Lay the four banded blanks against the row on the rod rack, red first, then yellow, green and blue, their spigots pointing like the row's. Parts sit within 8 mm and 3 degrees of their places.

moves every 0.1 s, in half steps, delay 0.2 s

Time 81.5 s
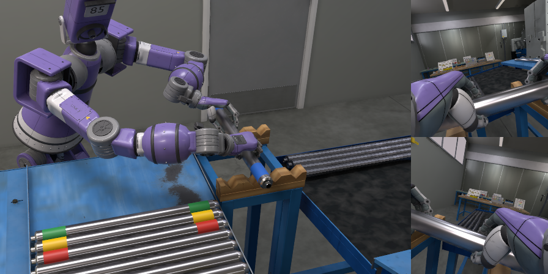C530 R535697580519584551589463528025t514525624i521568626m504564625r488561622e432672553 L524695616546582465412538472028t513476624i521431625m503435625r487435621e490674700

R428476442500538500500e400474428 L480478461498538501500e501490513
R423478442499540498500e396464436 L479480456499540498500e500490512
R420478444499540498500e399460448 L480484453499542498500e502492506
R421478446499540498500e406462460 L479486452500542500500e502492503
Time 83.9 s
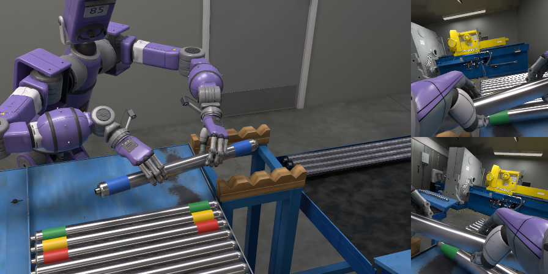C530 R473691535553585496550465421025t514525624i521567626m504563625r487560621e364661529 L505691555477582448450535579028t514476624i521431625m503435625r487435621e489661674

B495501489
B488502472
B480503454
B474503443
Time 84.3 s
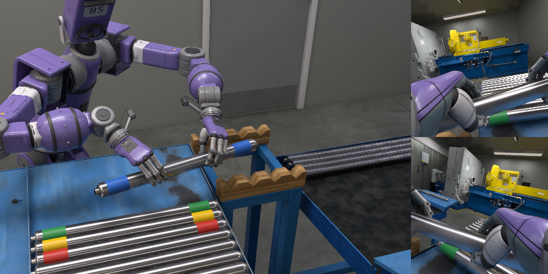C530 R472692535553585495549465420025t514525624i521567626m504563625r487560621e362661530 L504692555476582448450535579028t513476624i521431625m503434625r487435621e489661673

B471503439
B475503446
B481502459
B490501478
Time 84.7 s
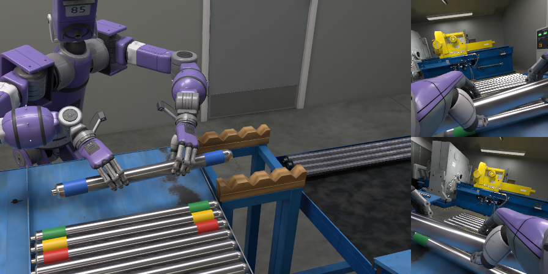C530 R443691527552585487536465414025t514525624i521567626m504563625r487560621e335661539 L478691542469582453463536586028t513476624i521431625m503435625r487435621e482661661

hold
hold
hold
hold
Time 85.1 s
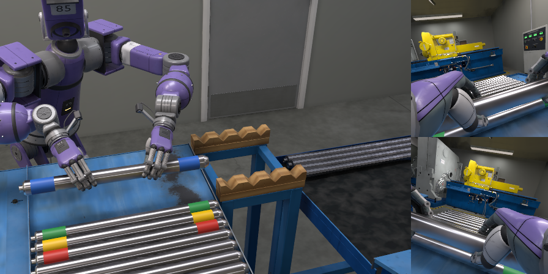C530 R427691526551585483529465411025t514525624i521567626m504563625r487560621e321661546 L463691538465582455470536589028t513476624i521431625m503435625r487435621e477661656

hold
hold
hold
hold
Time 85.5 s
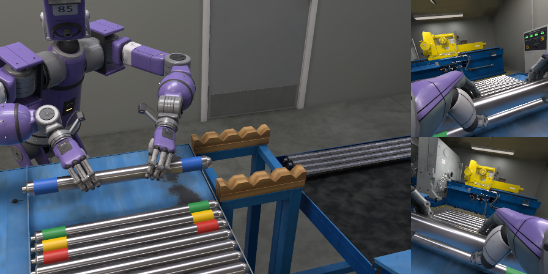C530 R429691526550585483530465411025t514525624i521567626m504563625r487560621e322661545 L465691538465582455470536588028t513476624i521431625m503434625r487435621e477661656

hold
hold
R494502506506500501500 L500504507506500501500
R497524507512500504500 L503526508512500504500
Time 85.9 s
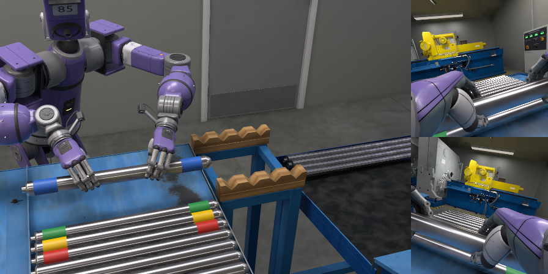C530 R429692526550585483530465411025t514525624i521567626m504563625r487560621e321661545 L465691538465582455470536588028t513476624i521431625m503434625r487435621e477661656

R499546506518500505500 L503546508518500505500
R499550503518498505500 L504550507518500505500
R498550504515498505500 L502550506515500502500
R496546505511500502500 L502546506510500501500
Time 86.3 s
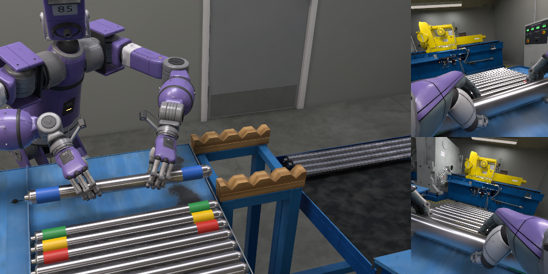C530 R429701526548587491530474408025t514525624i521567626m504563625r487560621e322662545 L465701538463585463468526591028t513476624i521431625m503434625r487435621e476664654

R496534505 L500536507506500501500e492520491
R494528506 L500528507e494518494
R494516506 L500516507e497514495
R493508504 L497508507e498510497
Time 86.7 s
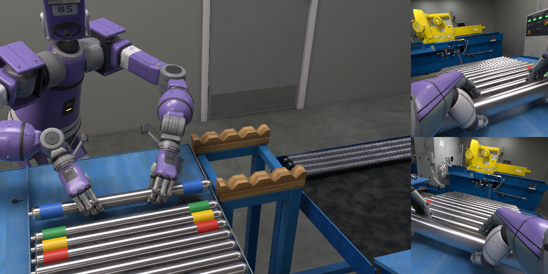C530 R430714526546589498531481407025t514525624i521567626m504563625r487560621e324665545 L466713538461587469468519593028t513475624i521431625m503434625r487435621e473670651

R493496504 L499498506e501498497
R498510504t503529490i500484495m501493497r500498499 L496506505t504472490i500516495m501507497e499498498
Rt501510498i500494499m500497499r500499500 Lt501490498i500506499m500502499
Rt500499500i500501500m500501500r500501500 Lt500501500i499500500m500500499
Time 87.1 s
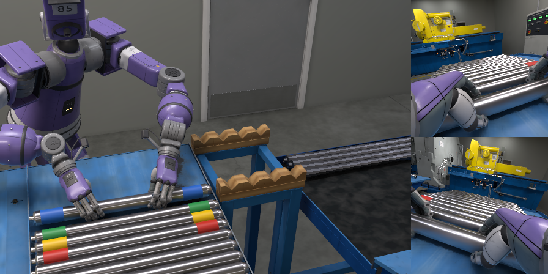C530 R430717526547588497531481407025t514526624i521568626m504563625r487560621e325666544 L466717538461587468467519593028t513475624i521430625m503434625r487435621e472673651

Rt499497500r500501500 Lt500503501i500501500m500500499r500499500
Rt499497500i500500499m500501499r500501499 Lt500503500i500500499m500500499r500498500
Rt499498500i500499499m500498498r501499498 Lt500503500i500500499m500502499r501500499
Rt499495500i500502499m500502498r501503499 L497508507t501506500i500497500m501499499r501496499
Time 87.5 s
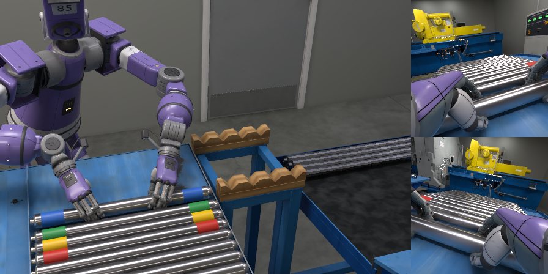C530 R430717526547588498531481407034t515522624i521573626m503570627r486567623e325666544 L466717538461587468468520593035t513477624i521426626m503428626r487430623e472672650

Rt499491501i500507499m501508498r501509498 Lt502509500i500493500m501495499r501494499
Rt500490501i500507499m501508498r501511498 Lt502509500i501493500m502495499r500492499
Rm501507499r501509499 Li500497500m501496499r500495499
Rt499492501i500499501m501505500r500504500 Li500502500m500499500r500499500
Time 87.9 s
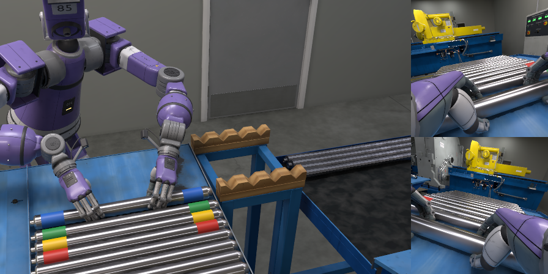C530 R430717526547588497531480407040t515521624i521577625m504574625r487573621e325666544 L465716538461586468468520593045t515482624i521421625m504424625r488425622e472673650

R497508502499500503500t499492501i500497501 L499504503500500500500i500504500m500502500
R497504502497500502500m500503500r500503501 L499500503497500499500t499501501i500501500m499500500r500502501
R497494502493500500500t498493500 L501490502493500497500t499493500i500503500m500502500r500503500
R495484503492500498500t498494500i500500499m499500501r500503501 L502480503490500495500t499499500i500501500m500501500r500499500
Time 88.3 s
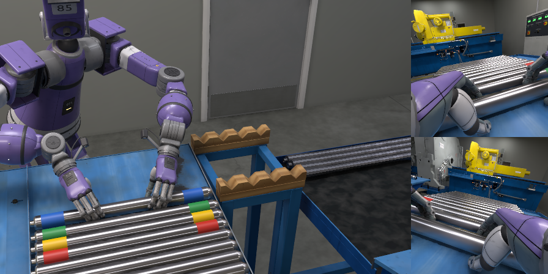C530 R430716526547588496531479407048t516516625i521578626m505579624r488578621e325666544 L465716539461586467468521592049t516485624i521421626m504421625r488422621e472673651

R496474500489500498500t499500500m499498501r499500500 L501470502488502496500i500501500
R497472499489500498500t500503500m500501501r500499500 L500472500488502496500t500504500i500499500r500498500
R500476493489500498500t501514499i500495500m500498500 L503476493491500496500
R501482487492500498500t501503500i500501501m500499500 L506482487493500497500m500499500r500499500
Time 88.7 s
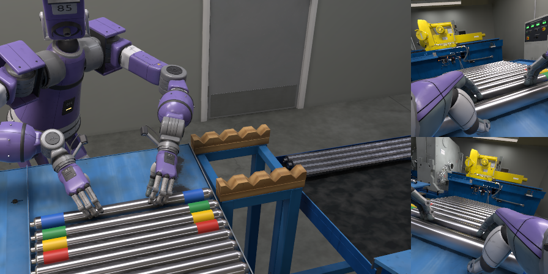C530 R429712526549587490530472409053t514511625i521578625m504579625r487580622e324666545 L466712539463585461469528591046t515483624i521422626m504422625r488421622e474672653

R507492477494500499500m500499500 L507492477494500499500t500501500
R510498470t500495500i500504500m500501500r500501500 L510498470t500501500i500499500
R510502468498500501500 L512502466497500499500m500499500
R511500469497500499500 L511500469
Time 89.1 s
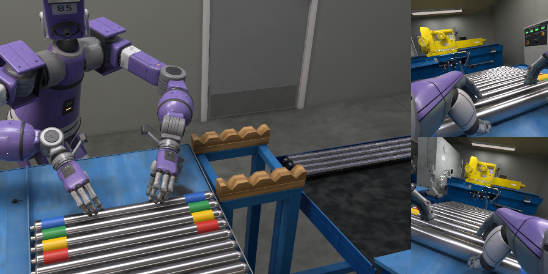C530 R430709522550585485530467411048t515516625i521578626m504579626r488579622e324666545 L467709535465583457470533589049t515485624i521421626m504421625r488420622e473672652

R508500476 L508502479
R505500485 L505500485
hold
Rt499505500
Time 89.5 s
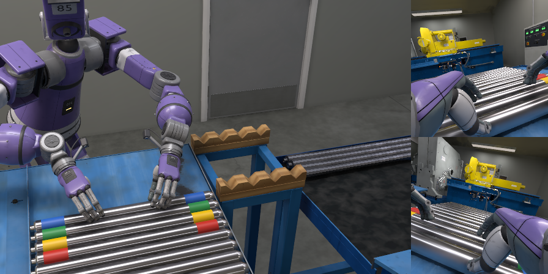C530 R432709517550585484530466411054t516511625i521579625m504580625r488580622e325666544 L469709530465583457470534589052t515487624i521421626m504420625r488420622e467674646

hold
Rt499507500 Lt500496500
Rt499508500
R501496497 L500496500t499495500
R499486503t499505500i500499500m500499500r500498500 L499486503i500499500r500499500
R496468509i500501500m500501500r500501500 L496468509
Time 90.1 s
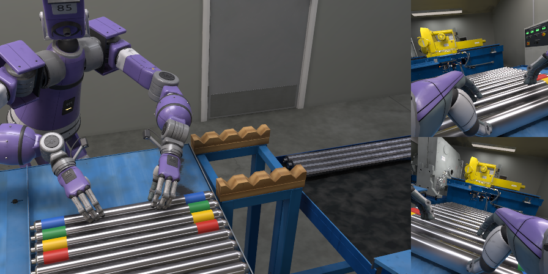C530 R432709517550585484530466411054t516510625i521579625m504580625r488580622e325666544 L469709529465583457470534589053t515489624i521421626m504420625r488420622e466674644

R494452520t500499500i500503500m500503500r500503500 L494452520t500502500i500497500m500497500r500497500e532462527
R490434532t500497500 L490434532t500504500i500498500r500498500e539446539
R486424542 L486422542m500498500
R484416550t500495500i500504500m500504500r500504500 L483414551t501506500i500496500m500496500r500496500
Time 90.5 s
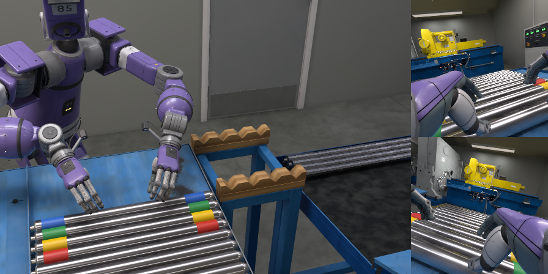C530 R431701519550585484530466411052t515514625i521581625m504582625r488582622e324665544 L468701532465583456470534589052t514485624i521419626m504419625r487418622e470670648

R480412555t500497500i500502500m500502500r500502500 L481412557t501503500i500498500m500498500r500498500
R481418552t500494500i500506500m500505500r500505500 L482420554t500506500i500494500m500495500r500494500
R484432546t500497500i500502500m500502500r500502500e500478500 L484432546t500502500i500498500m500498500r500498500e519454545
R490452532t500496500i500504500m500504500r500504500 L487450532t500504500i500496500m500496500r500496500e511466529
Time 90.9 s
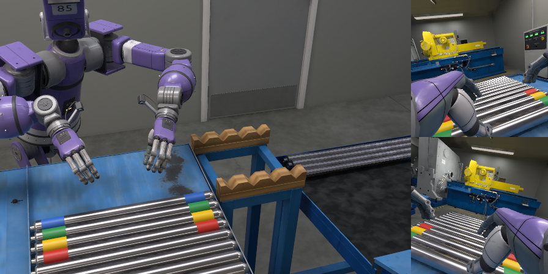C530 R428683530550585484530465411060t515509625i521584625m504585625r488585622e322660545 L465683543466583456469535589060t515491624i521416626m504415625r487415622e478657659

R494470520 L491468520t500503500e506476520
R498488511 L496486509
hold
hold
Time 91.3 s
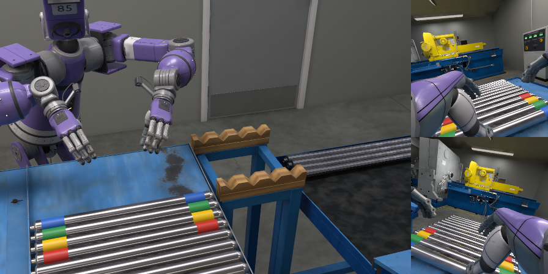C530 R425674536550585484530465411069t515505625i521589625m504589625r488589622e322657545 L462674549465583456470534589069t515495624i521411626m504411625r487411622e481650665

hold
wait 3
L502502499
hold
hold
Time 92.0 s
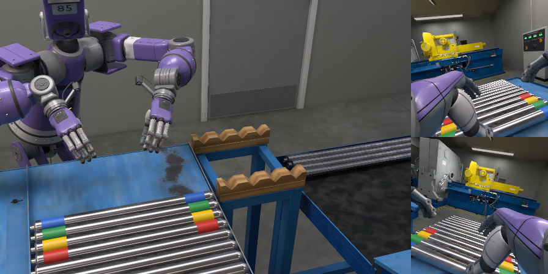C530 R425674536550585484530465411069t515505625i521589625m504589625r488589622e322657545 L462674549465583456470534589070t515496624i521411626m504411625r487410622e481649666

hold
hold
hold
hold
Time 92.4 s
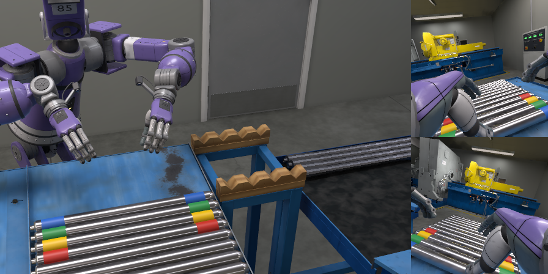C530 R425674536550585484530465411069t515505625i521589625m504589625r488589622e322657545 L462674549465583456470534589070t515496624i521411626m504411625r487410622e481650666

hold
hold
hold
hold
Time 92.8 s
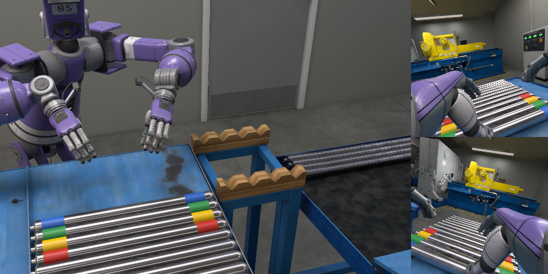C530 R425674536550585484530465411069t515505625i521589625m504589625r488589622e322657545 L462674549465583456470534589070t515496624i521411626m504411625r487410622e481650666

done
